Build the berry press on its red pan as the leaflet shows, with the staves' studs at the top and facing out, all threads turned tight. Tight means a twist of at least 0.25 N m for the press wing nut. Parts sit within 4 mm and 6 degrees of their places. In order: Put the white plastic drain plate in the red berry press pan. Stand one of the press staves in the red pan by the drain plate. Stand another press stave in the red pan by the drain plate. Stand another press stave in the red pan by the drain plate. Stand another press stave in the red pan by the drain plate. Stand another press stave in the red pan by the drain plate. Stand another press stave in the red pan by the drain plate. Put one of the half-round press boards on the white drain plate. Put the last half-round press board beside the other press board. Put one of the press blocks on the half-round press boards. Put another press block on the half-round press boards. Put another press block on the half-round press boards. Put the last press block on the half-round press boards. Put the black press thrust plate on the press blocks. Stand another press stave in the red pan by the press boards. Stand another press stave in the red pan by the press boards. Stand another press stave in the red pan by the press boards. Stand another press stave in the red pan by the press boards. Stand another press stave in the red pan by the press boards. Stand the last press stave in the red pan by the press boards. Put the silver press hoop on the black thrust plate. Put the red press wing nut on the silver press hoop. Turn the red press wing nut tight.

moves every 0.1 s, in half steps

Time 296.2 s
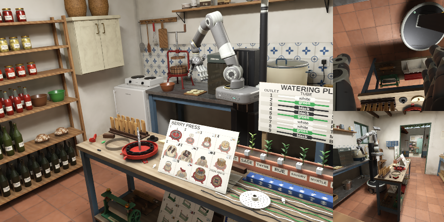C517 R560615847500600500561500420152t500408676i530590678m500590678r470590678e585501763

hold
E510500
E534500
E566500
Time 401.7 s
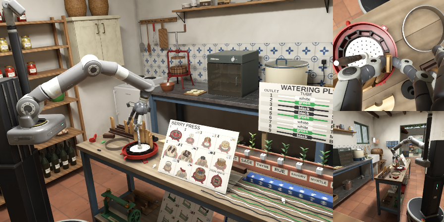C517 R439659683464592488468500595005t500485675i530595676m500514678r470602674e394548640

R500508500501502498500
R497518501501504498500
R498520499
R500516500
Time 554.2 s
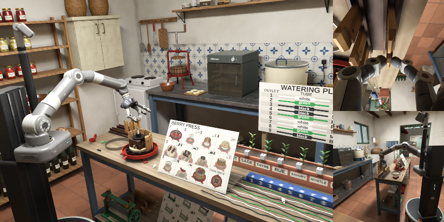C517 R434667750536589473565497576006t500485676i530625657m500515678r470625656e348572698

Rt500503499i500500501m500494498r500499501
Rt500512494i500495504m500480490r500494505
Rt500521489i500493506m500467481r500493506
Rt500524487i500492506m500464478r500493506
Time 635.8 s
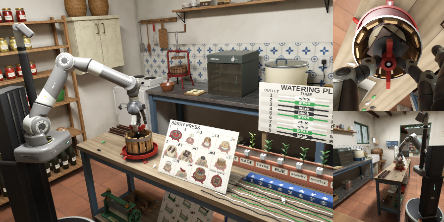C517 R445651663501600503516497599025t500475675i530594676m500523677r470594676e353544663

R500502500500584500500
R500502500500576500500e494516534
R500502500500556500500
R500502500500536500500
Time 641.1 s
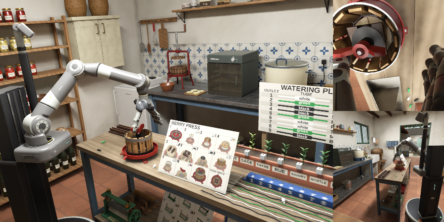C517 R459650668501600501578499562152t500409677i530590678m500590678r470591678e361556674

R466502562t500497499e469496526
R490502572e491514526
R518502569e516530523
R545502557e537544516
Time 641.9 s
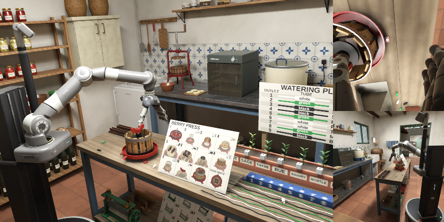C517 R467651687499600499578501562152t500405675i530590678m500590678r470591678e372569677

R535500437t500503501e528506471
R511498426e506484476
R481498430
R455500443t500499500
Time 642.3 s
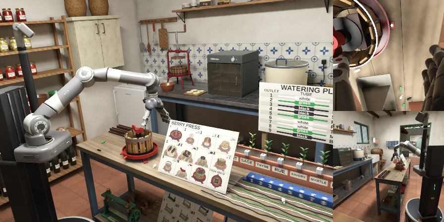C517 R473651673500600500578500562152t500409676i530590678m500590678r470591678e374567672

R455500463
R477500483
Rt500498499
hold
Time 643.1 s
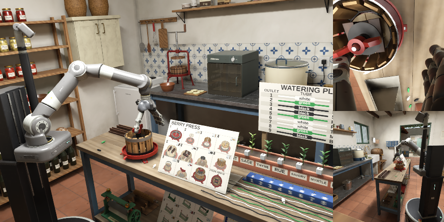C517 R462652667500600500578500562152t500408676i530590678m500590678r470591678e364557673

R450498544e456484524
R470502559e473498525
R491500564t500499500
R516502562
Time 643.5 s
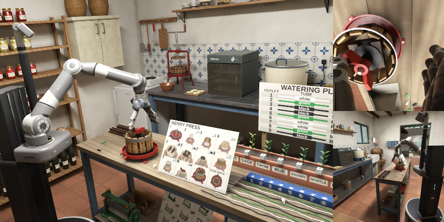C517 R453651679500600500578500562152t500406675i530590678m500590678r470591678e357556678

R535502555
R551502538t500502501
R562502519
R564502493t500503501
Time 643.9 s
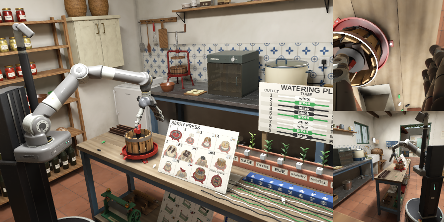C517 R463652688500600499578501562152t500405675i530590678m500590678r470591678e367565679

R560502472e553538480
R547500453t500503501
R529500440t500502501
R506498433
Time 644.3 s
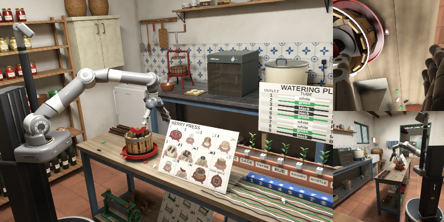C517 R473652681499600500579501562152t500408676i530590678m500590678r470591678e376571674

R483500434
R462500448t500499500
R448500464e458458506
R444500484t500497499e456464511
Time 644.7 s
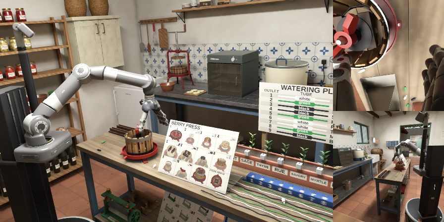C517 R466652668500600501578499562152t500410677i530590678m500590678r470591678e370562672

R448500499e458470510
R458500510t500497498
R468500519
R475500522
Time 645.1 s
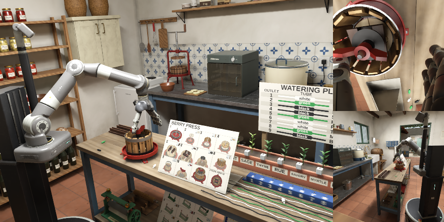C517 R458652668501600501578499562152t500408676i530590678m500590678r470591678e362556674

R480500520t500498499
R485498520
R486498522t500498499
R489500519
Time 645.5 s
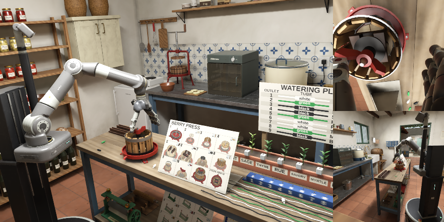C517 R454652672501600500577500564152t500407676i530590678m500590678r470591678e359555675

R492500514
R492500514
hold
R493498510
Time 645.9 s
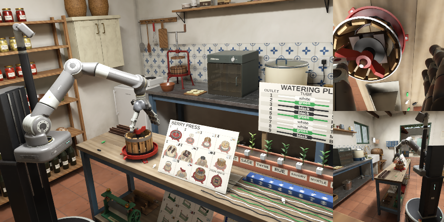C517 R454652672501600500576500565152t500406675i530590678m500590678r470591678e359555675

R499498497
R508498482
R518498473t500500501
R526496470t500501501
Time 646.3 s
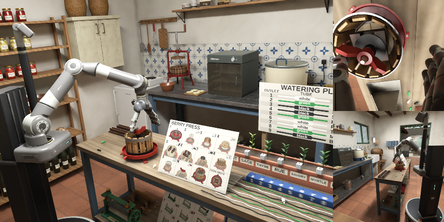C517 R455652670500600500577500563152t500406675i530590678m500590678r470591678e361556674

R521482478
R509462489e502496495
R503438493e492488492
R499420497e489480486
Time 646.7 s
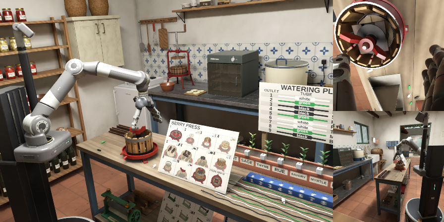C517 R459644666500600500578500562152t500407676i530590678m500590678r470591678e362555671

R499412497e488480482
R498414499e493484482
R500428500e498488486
R500448500
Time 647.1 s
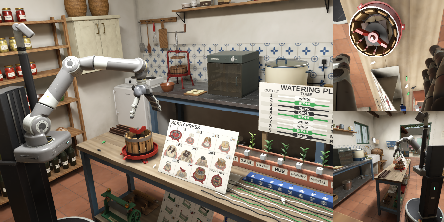C517 R458627666501600500578499562152t500407676i530590678m500590678r470591678e360550668

R501474498
hold
hold
hold
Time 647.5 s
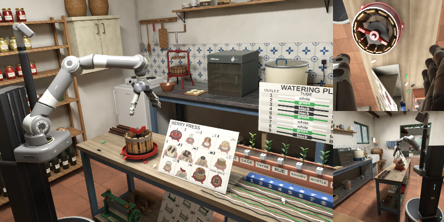C517 R459622666500600500578500562152t500407676i530590678m500590678r470591678e360550667

hold
hold
hold
hold
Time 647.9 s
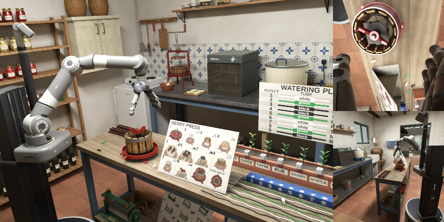C517 R459622666500600500578500562152t500407676i530590678m500590678r470591678e360550667

hold
hold
hold
hold
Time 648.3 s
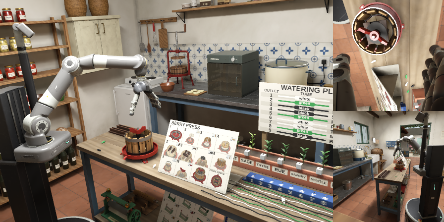C517 R459622666500600500578500562152t500407676i530590678m500590678r470591678e360550667

done
